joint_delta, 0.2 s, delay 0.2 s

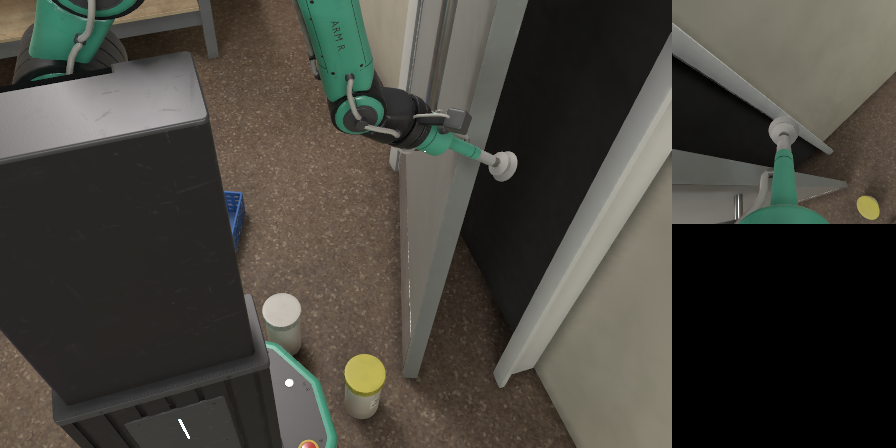R joints 97 24 20 123 1 -42 -144, -12 -527 1018, -12 -81 -57, -74 45 -49, 40. Torso joints 797. Camera -516 -104 1684, 57 -19 -80, -30 -95 2

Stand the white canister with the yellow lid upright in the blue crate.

R500491497503499510500500 T456
